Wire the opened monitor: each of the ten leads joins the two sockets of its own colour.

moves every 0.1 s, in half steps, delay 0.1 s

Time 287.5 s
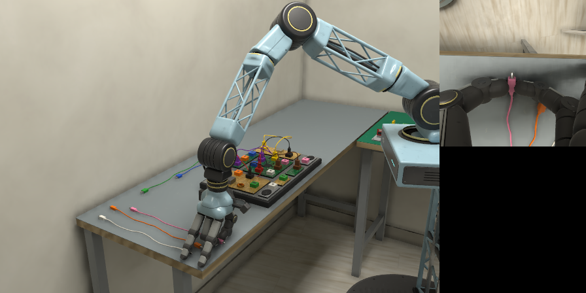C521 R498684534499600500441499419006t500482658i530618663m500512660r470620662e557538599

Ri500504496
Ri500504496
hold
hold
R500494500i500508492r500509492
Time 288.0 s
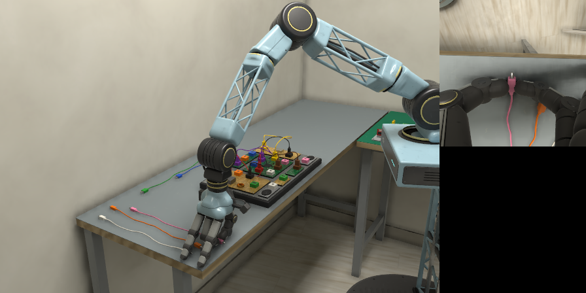C521 R498684534500600500441500419006t500482658i530620661m500512660r470620661e557538599

R503488501i500511489r500507493
R510474511500506500500i500508492r500508492
R521460524500512500500t500503499i500503497r500503497
R541450545500520500500i500501500r500502498
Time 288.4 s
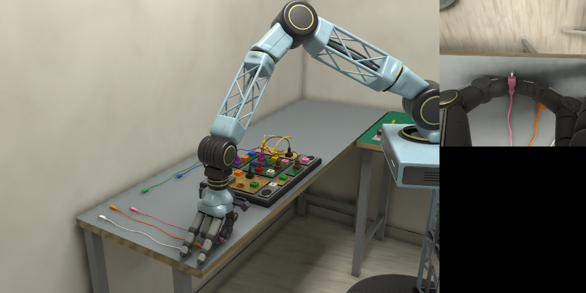C521 R499681535500600500440500420006t500482658i530624657m500512660r470623658e558536599

R559454562499530498500i500501499
R575464578499538498500
R586476589499544498500e564428537
R592486595499548498500e565434535
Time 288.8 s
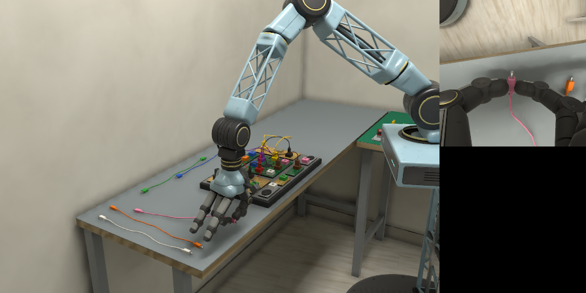C521 R512671550499600500422499437006t500482658i530624657m500512660r470622659e573517607

R593492597499548498500e565440528
R587496593499546498500
R581500588501542497500
R565508573501532497500
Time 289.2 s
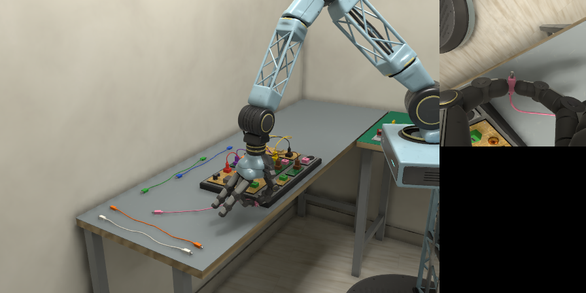C521 R529670567499600499407499464006t500482658i530624657m500512660r470622659e583507611

R545516552499522498500
R525518529499514498500
R509514514
R501508504
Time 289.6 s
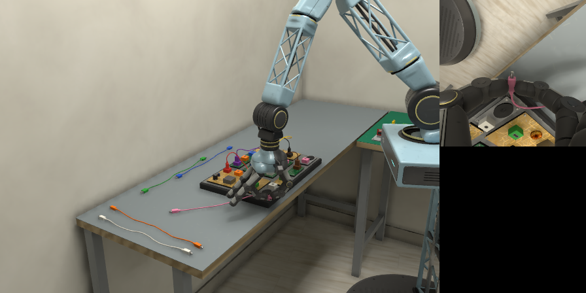C521 R539672579500600499402500482006t500482658i530624657m500512660r470622659e588503613

hold
R500500500502500499500
hold
hold
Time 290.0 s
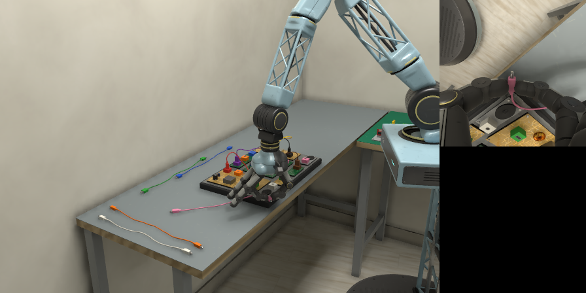C521 R540673580500600500402500483006t500482658i530624657m500512660r470622659e588504613

R501502502
R501506502
R501514502496500501500
R501518504492500501500
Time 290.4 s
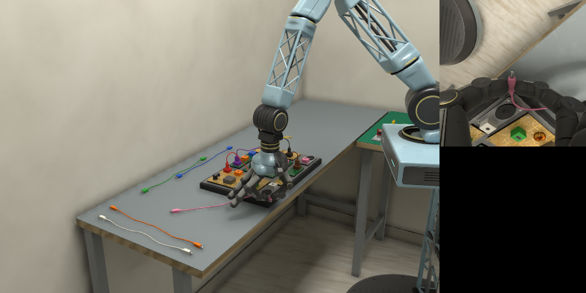C521 R540674580500600500402500483006t500482658i530624657m500512660r470622659e587504613

R502520506485500501500
R501518504477500501500
R501516504471500502500
R499512504466502501500e506544623
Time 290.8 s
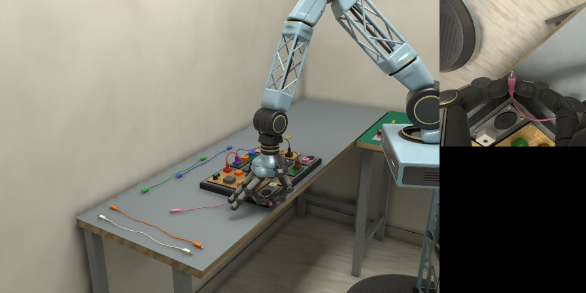C521 R540678580500599490402498483006t500482658i530624657m500512660r470622659e585508622

R499512504465502502500e511552625
R499512504466502501500e515560628
R499512504470502500500e515562617
R497508503477502500500e514552590
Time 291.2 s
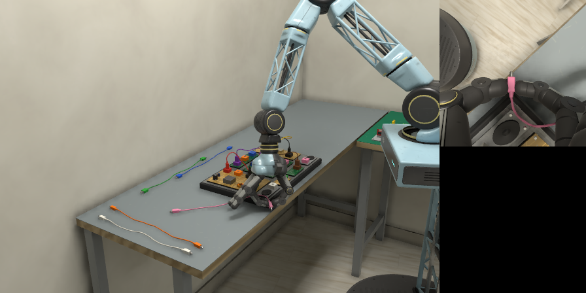C521 R540680580499595468401494484006t500482658i530624657m500512660r470622659e587517646

R497504503485502501500e512536559
hold
hold
hold
